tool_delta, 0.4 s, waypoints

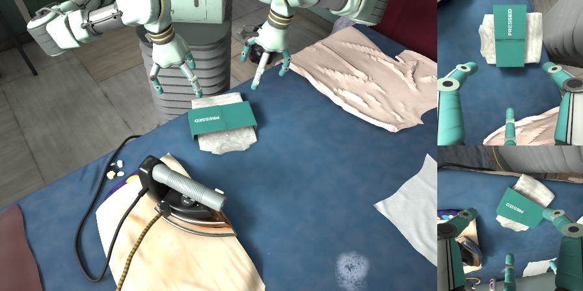R -105 575 656, 21 98 4, 96 -21 20, 123, tips 0 -69 147, 60 35 147, -60 34 147. L 115 576 701, -20 98 -4, -65 -10 75, 122, tips 0 70 147, 60 -34 147, -60 -34 147. Base. Camera 780, -1 80 60, 100 1 0

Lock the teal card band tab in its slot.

done
